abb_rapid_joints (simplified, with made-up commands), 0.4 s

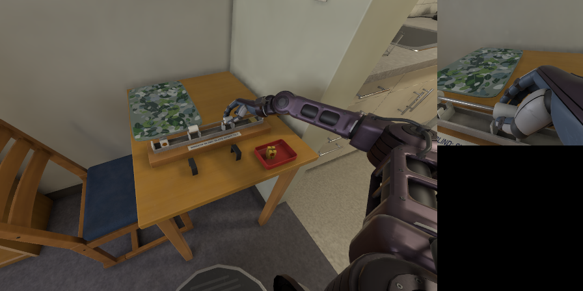R joints 79 61 -87 90 115 -27 17, 584 -179 833, 4 70 -71, 99 8 14, 16, tips 12 23 104, 20 51 105, 5 52 105, -9 36 47, -18 35 43. Torso joints 488. Base. Head -15 47. Camera 128 -23 1209, 66 -17 -73, -26 -97 0
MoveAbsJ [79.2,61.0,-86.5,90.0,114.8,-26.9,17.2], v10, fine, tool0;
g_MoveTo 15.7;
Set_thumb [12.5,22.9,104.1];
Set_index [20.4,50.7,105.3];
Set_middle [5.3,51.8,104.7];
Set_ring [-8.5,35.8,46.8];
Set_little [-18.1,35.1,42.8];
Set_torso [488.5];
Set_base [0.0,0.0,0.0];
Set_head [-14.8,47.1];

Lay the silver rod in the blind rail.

MoveAbsJ [77.9,60.8,-86.9,89.8,114.0,-25.6,17.1], v30, fine, tool0;
g_MoveTo 1.0;
Set_thumb [14.6,42.6,97.3];
Set_index [18.5,40.7,101.5];
Set_middle [5.0,45.1,101.9];
Set_ring [-9.0,35.3,47.1];
Set_little [-17.7,34.2,43.5];
